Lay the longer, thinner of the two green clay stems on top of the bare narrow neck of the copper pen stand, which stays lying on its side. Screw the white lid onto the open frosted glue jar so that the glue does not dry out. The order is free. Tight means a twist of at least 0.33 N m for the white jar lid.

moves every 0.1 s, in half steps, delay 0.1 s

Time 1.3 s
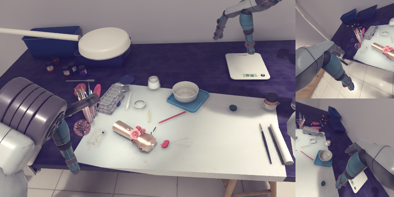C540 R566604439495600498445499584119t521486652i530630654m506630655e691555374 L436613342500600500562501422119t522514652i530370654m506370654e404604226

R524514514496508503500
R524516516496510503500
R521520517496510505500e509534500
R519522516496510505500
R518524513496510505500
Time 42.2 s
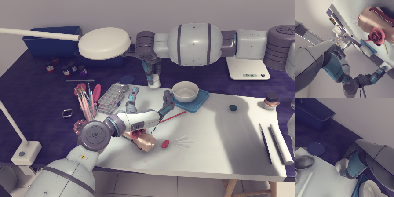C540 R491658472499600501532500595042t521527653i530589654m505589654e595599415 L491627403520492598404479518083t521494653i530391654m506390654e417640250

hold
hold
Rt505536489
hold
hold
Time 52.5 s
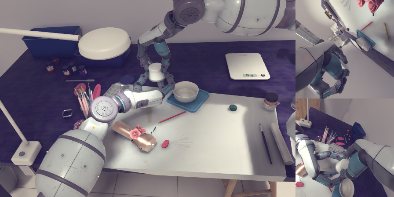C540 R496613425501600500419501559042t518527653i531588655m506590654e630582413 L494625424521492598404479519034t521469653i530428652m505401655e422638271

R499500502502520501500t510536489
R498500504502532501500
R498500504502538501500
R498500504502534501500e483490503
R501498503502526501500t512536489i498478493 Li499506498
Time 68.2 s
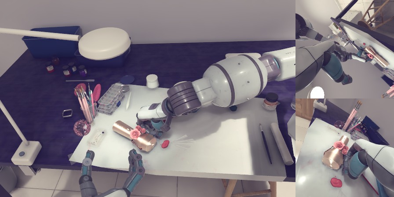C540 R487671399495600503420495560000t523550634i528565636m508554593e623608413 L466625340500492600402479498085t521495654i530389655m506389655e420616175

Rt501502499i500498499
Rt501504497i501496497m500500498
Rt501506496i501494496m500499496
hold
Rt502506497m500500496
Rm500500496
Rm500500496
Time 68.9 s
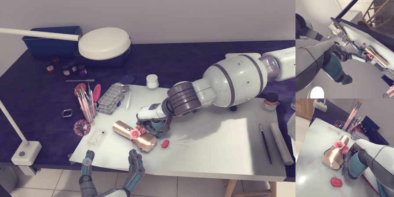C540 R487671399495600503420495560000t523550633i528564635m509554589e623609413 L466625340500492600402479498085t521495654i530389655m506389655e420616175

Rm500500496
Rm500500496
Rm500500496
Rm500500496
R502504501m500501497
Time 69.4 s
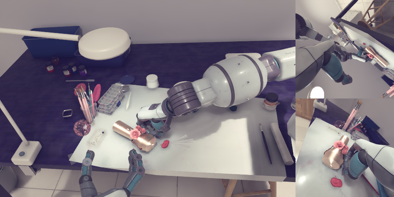C540 R487671399496600503420495560000t523550633i528564635m509554582e623609413 L466625340500492600402479498085t521495654i530389655m506389655e420616175

R502496501
R502486501m500502499
R500472500
R500458500
R500440500e502466505
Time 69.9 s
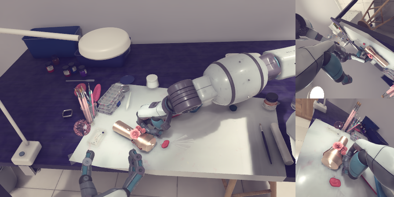C540 R488667399496600503420495560000t524550633i528564635m509556579e623606413 L465625340500492600402479498085t521495654i530389655m506389655e420616175

R496428500500498500500e495458506
R481432502500484500500
R465450503500470500500
R450474507500460500500
R443492508498454499500
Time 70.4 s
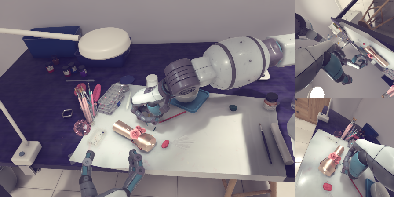C540 R483651399495600503412494547000t524550633i528564635m509556579e620598414 L466625340500492600402479498085t521495654i530389655m506389655e420616175

R440500509498452499500e464490505
R440500509499452502500e456492504
R441506507499452502500e454502503
R446518507499456502500e451510501
R466534506499472502500e465518499
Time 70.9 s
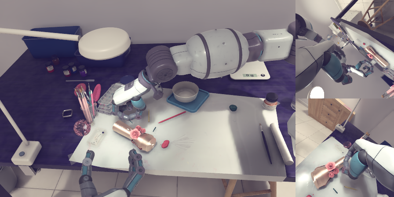C540 R467651401495600501400495504000t524550633i528564635m509556579e607598415 L466625340500492600402479498085t521495654i530389655m506389655e420616175

R488540503e492520498
R500528500
hold
hold
hold
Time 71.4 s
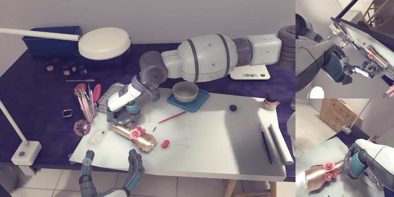C540 R464658402495600500400495496000t524550633i528564635m509556579e606600415 L465625340500492600402479498085t521495654i530389655m506389655e420616175

R497504501500494500500
R496508503500488500500
R496510503500490500500
R497512501500494500500
R498514499
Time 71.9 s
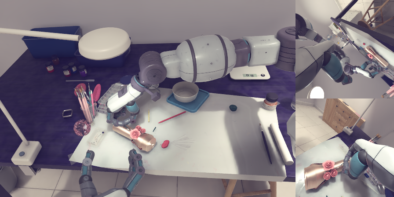C540 R463659402495600500401495490000t524550633i528564635m509556579e605601415 L465625340500492600402479498085t521495654i530389655m506389655e420616175

R500512500
R500508500
hold
R500500500
hold
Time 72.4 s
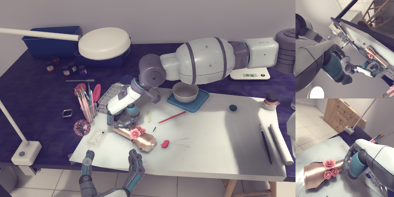C540 R463661402495600500401495489000t524550633i528564635m509556579e604603415 L465625340500492600402479498085t521495654i530389655m506389655e420616175

hold
R503500504
R505500504
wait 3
Rt501505498i501496498m500499501
Rt501500499i500502499m500498506
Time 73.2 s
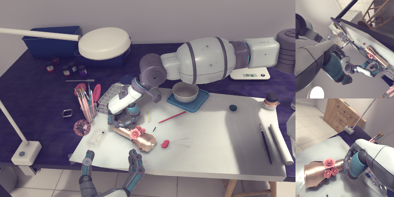C540 R463661403495600500401495489000t524550633i528564635m509556579e605603415 L465625340500492600402479498085t521495654i530389655m506389655e420616175

Rt501494500i499508500m500499510
Rt501492500i499510500m500498510
Rm500500508
Ri499504501m500499504
Rm500501503
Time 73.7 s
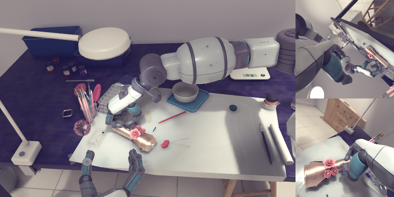C540 R463661403495600500401495489002t524542633i526575635m509554592e605603415 L465625340500492600402479498085t521495654i530389655m506389655e420616175

hold
Rm500501501
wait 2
R500492500
R500482500
R499470502
R500460504e501478503
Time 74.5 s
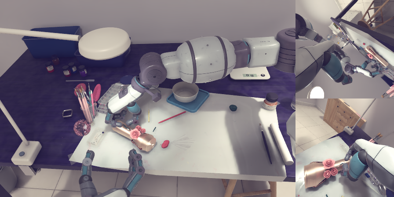C540 R463660403495600500401495489003t524542633i526575636m509554593e605602415 L465625340500492600402479498085t521495654i530389655m506389655e420616175

R498450513e496474503
R497444521e496472503
R496448522
R498460519
R500478509
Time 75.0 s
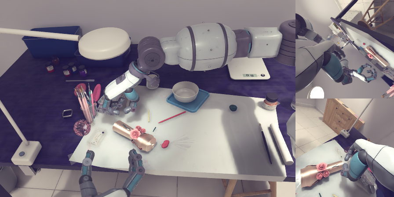C540 R463647406494600500401495489003t524542633i526575636m509554593e605596416 L465625340500492600402479498085t521495654i530389655m506389655e420616175

hold
hold
hold
hold
hold
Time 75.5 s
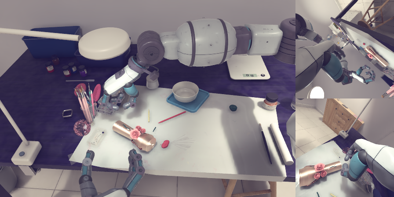C540 R463644408495600500401495489003t524542633i526575636m509554593e605595416 L465625340500492600402479498085t521495654i530389655m506389655e420616175

hold
hold
hold
hold
hold
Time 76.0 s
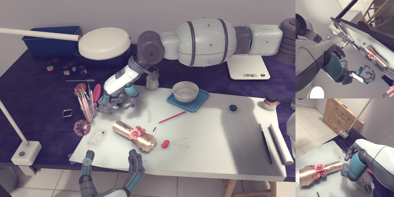C540 R463644408495600500401495489003t524542633i526575636m509554593e605595416 L465625340500492600402479498085t521495654i530389655m506389655e420616175

done
